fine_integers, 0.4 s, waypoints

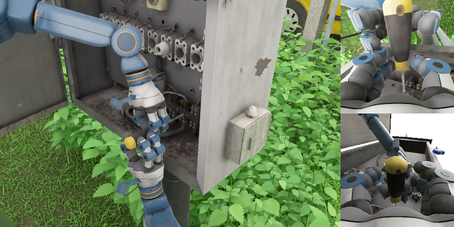R 469 -20 101, 0 33 95, 2 -95 33, 52, tips 0 -38 116, 15 36 117, -15 37 117. L 520 -19 120, 2 -34 -94, 5 94 -34, 20, tips 0 29 115, 16 -16 117, -15 -13 119. Camera 85 -517 543, 61 61 -50, 71 -70 1
46925,-2019,10115,-52,-5145,-30777,5209,0,-3820,11613,1529,3644,11694,-1493,3653,11692,52030,-1917,11982,741,30638,-5361,2017,0,2865,11471,1569,-1554,11713,-1514,-1271,11898

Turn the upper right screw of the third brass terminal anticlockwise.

46959,-541,14577,-46,-5109,-30790,5176,0,-3812,11618,1529,3597,11682,-1572,3679,11784,52014,-1913,11992,726,30635,-5342,527,0,756,10367,1422,133,10672,-1485,898,10228
